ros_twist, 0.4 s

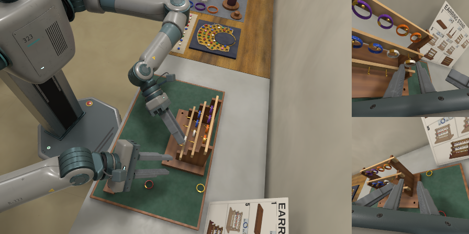R 733 -187 180, 61 57 -55, 16 -77 -62, 35. L 729 -65 140, 79 -33 -51, 15 -72 68, 30. Base. Camera 826 -407 828, -19 50 -84, 89 45 7

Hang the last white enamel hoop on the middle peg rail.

right_twist: {linear: {x: 0.000, y: 0.000, z: 0.000}, angular: {x: 0.00, y: 0.00, z: 0.00}}
right_gripper: {position: 0.035}
left_twist: {linear: {x: 0.028, y: 0.005, z: -0.003}, angular: {x: 0.00, y: 0.00, z: 0.00}}
left_gripper: {position: 0.020}
cmd_vel: {linear: {x: 0.000, y: 0.000}, angular: {z: 0.000}}
